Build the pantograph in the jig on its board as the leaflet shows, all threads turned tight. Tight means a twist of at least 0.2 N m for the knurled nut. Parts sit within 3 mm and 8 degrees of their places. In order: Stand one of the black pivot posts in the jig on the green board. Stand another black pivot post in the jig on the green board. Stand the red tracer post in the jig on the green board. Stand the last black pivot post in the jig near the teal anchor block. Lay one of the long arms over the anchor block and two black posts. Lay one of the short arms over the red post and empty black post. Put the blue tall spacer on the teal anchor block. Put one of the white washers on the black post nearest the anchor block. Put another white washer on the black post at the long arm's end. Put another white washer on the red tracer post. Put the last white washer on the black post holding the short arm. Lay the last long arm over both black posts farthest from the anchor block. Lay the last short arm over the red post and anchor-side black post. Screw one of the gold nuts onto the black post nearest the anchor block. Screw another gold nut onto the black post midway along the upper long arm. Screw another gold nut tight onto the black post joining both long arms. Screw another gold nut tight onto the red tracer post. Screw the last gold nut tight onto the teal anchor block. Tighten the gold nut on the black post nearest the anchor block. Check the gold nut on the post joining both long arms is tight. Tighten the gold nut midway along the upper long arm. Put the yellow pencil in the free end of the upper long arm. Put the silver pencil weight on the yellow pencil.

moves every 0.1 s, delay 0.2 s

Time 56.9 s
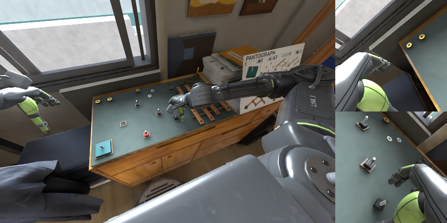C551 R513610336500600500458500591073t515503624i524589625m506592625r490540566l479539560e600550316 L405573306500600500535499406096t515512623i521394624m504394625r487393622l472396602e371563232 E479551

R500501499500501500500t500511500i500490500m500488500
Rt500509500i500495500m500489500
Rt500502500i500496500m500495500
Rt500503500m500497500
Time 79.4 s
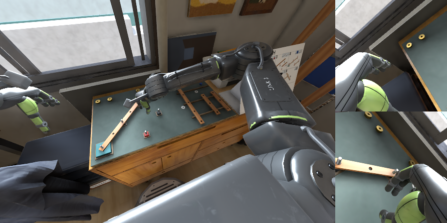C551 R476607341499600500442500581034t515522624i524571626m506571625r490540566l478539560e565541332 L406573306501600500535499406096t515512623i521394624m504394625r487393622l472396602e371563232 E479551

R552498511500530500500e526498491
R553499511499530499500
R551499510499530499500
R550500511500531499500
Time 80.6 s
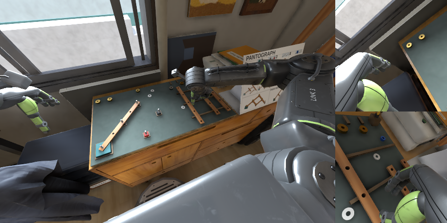C551 R542607355500600500570500572034t515522624i524571626m506571625r490540566l478539560e597545318 L405573306501600500535500406096t515512623i521394624m504394625r487393622l472396602e371563232 E479551

R533506507500520499500
R518509503500511499500
R507506500
R501501499500501500500
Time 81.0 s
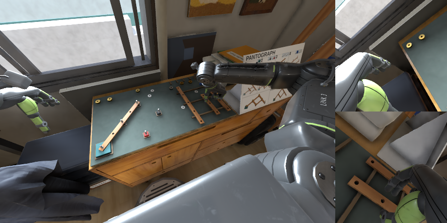C551 R561610359500600500592501539034t515522624i524571626m506571625r490540566l478539560e603546313 L405573306500600500535500406096t515512623i521394624m504394625r487393622l472396602e371563232 E479551

hold
hold
hold
hold
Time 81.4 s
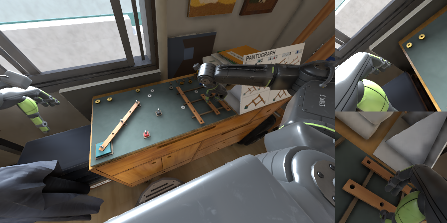C551 R563611360500600499594500535034t515522624i524571626m506571625r490540566l478539560e603547313 L405573306501600500535499406096t515512623i521394624m504394625r487393622l472396602e371563232 E479551

hold
R499499499
hold
R499499499
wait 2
R500505499
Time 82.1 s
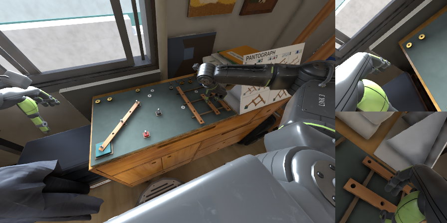C551 R563611360500600499594500535034t515522624i524571626m506571625r490540566l478539560e603547313 L405573306500600500535499406096t515512623i521394624m504394625r487393622l472396602e371563232 E479551

R500511499
R500513499
R500511499
R500506499
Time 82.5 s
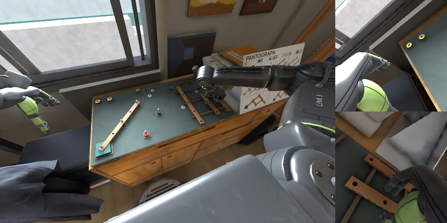C551 R563615359500600499594500535034t515522624i524571626m506571625r490540566l478539560e602547314 L405573306500600500535499406096t515512623i521394624m504394625r487393622l472396602e371563232 E479551

hold
hold
Rt500505500i500494500m500495500
hold
Ri500494500m500495500
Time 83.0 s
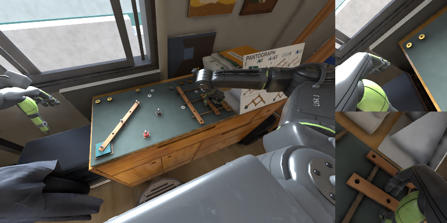C551 R563617359500600499594500535034t515522624i524571626m506571625r490540566l478539560e602549314 L405573306500600500535499406096t515512623i521394624m504394625r487393622l472396602e371563232 E479551

Rt500504500i500494500m500495500
Ri500494500m500495500
Rt500503500i500494500m500495500
Rt500499500i500499499m500495500
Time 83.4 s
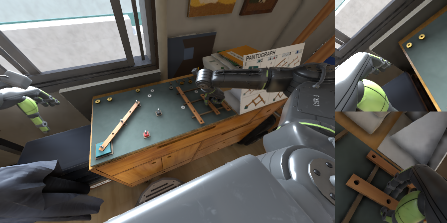C551 R563617359500600499594500535021t515528624i524563626m506564625r490540566l478539560e602548314 L405573306500600500535499406096t515512623i521394624m504394625r487393622l472396602e371563232 E479551

Rt501506499i499496499m500498499
Rt502519494i498490496m500493496r500500498l501500498
Rt504532488i497485494m499488493r500500497
Rt504533486i497483493m499486493l501500497
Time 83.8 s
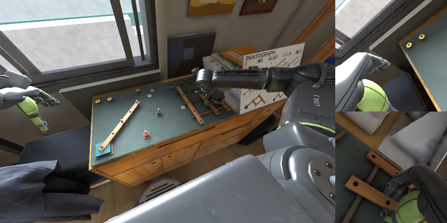C551 R563617359500600499594500535019t515527624i524561626m506561625r490540566l478539560e602548314 L405573306500600500535499406096t515512623i521394624m504394625r487393622l472396602e371563232 E479551

Rm499485493r500500497
Rt504532487r500500497l501500497
Ri497483493
Rr500500497l500500498
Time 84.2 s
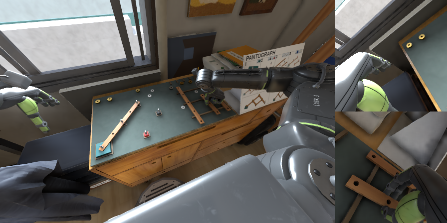C551 R563617359500600499594500535016t515530624i524560625m506561625r490540562l479539556e602548314 L405573306500600500535499406096t515512623i521394624m504394625r487393622l472396602e371563232 E479551

Rl501499499
hold
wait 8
R498492498501497500500
R493486496501493500500
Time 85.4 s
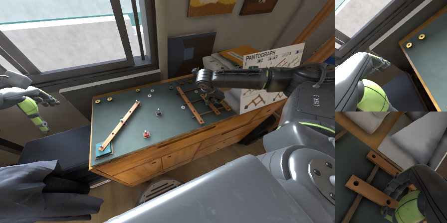C551 R563617359500600499594500535016t515529624i524560625m506561625r490540559l480539554e602548314 L405573306500600500535499406096t515512623i521394624m504394625r487393622l472396602e371563232 E479551

R482486491500485500500
R472489487500477500500
R467490486500472500500
R466491486500471500500e495493503
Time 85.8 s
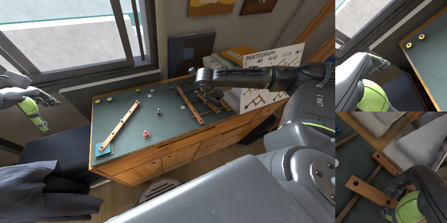C551 R557613357500600500586500550016t515529624i524560625m506561625r490540559l480539554e603547314 L405573306500600500535499406096t515512623i521394624m504394625r487393622l472396602e371563232 E479551

R466492485500471500500
R465493485500471500500
R465493484500470500500
R465493485500470500500
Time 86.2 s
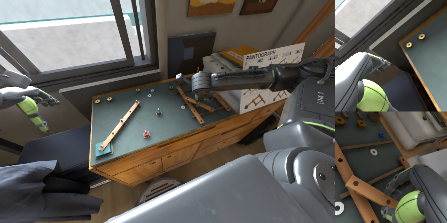C551 R542609351500600500557500582016t515529624i524560625m506561625r490540559l480539554e601545315 L405573306501600500535499406096t515512623i521394624m504394625r487393622l472396602e371563232 E479551

R466494485500470500500
R466495485500470500500e495494504
R466495485500471500500
R465495485500471500500
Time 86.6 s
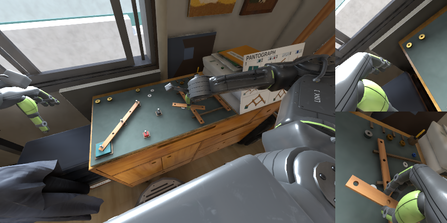C551 R527607345501600500514500599016t515529624i524560625m506561625r490540559l480539554e599544317 L405573306501600500535499406096t515512623i521394624m504394625r487393622l472396602e371563232 E479551

R465496484499470501500
R465497484499470501500
R466497485500470501500e489495506
R466497485500470501500
